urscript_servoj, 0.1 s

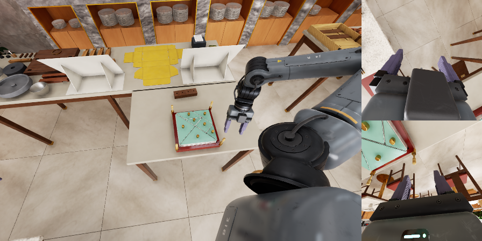R joints 58 126 -83 136 -68 21 -10, 119 -445 196, -13 35 -93, -93 -36 0, 60. L joints 55 -1 -2 62 2 -87 0, 774 227 284, 50 0 -87, 0 -100 0, 94. Torso joints 456. Base. Head -61 58. Camera 193 -60 774, 25 -46 -85, -88 -48 0
servoj([1.0185, 2.1909, -1.4409, 2.3750, -1.1830, 0.3646, -0.1741]) # right
rq_move(92) # right
servoj([0.9535, -0.0199, -0.0316, 1.0905, 0.0373, -1.5205, 0.0010]) # left
rq_move(0) # left
set_torso([0.456])
set_base([0.000, 0.000, 0.0000])
set_head([-1.0675, 1.0192])

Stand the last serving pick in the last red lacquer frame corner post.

servoj([0.9981, 2.2427, -1.4706, 2.3339, -1.1742, 0.3824, -0.2721]) # right
servoj([0.9556, -0.0195, -0.0321, 1.0879, 0.0373, -1.5194, 0.0011]) # left
set_base([0.000, 0.000, -0.0003])
